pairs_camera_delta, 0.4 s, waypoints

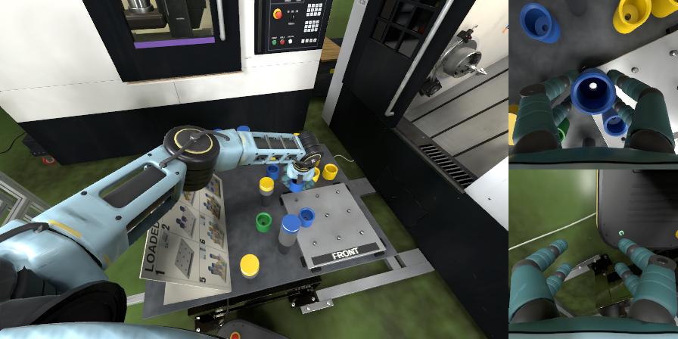R 234 744 676, 0 66 75, -96 -22 20, 63, tips 19 -40 131, 19 40 131, -19 40 131, -19 -40 131. L 153 42 734, 6 44 90, 98 16 -15, 33, tips 19 24 130, 19 -25 130, -19 -28 131, -19 28 131. Base. Head 17 49. Camera 1507, 0 -66 -75

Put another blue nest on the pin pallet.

R: position x=+0 y=+0 z=+0 rotation rx=+0.0 ry=+0.1 rz=+0.0 grip=+1 thumb thumb_x=+0 thumb_y=+1 thumb_z=+0 index index_x=+0 index_y=+0 index_z=+0 middle middle_x=+0 middle_y=+0 middle_z=+0 ring ring_x=+0 ring_y=+0 ring_z=+0 | L: position x=+13 y=+40 z=+14 rotation rx=-0.3 ry=-0.8 rz=-1.0 grip=-15 thumb thumb_x=+0 thumb_y=-11 thumb_z=-3 index index_x=+0 index_y=+20 index_z=-7 middle middle_x=+0 middle_y=+24 middle_z=-8 ring ring_x=+0 ring_y=-24 ring_z=-8 | base forward=+0 left=+0 turn_left=+0.0
